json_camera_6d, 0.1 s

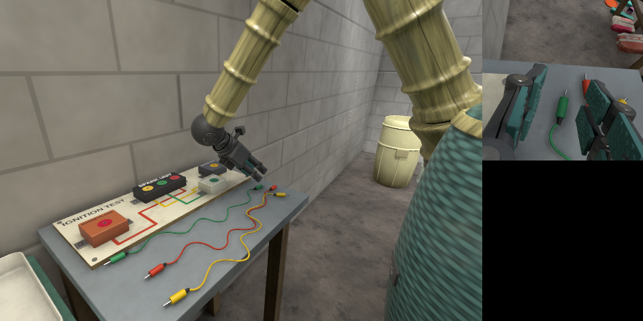R 42 32 781, 56 49 67, 61 30 -73, 42. Camera 1221, 2 -93 -36
{"arm": {"position": [0.042, 0.032, 0.781], "rotation": [0.558, -0.820, 0.132, 0.614, 0.300, -0.730], "gripper": 0.042}}

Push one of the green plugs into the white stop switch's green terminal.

{"arm": {"position": [0.044, 0.039, 0.783], "rotation": [0.563, -0.815, 0.135, 0.610, 0.299, -0.734], "gripper": 0.042}}
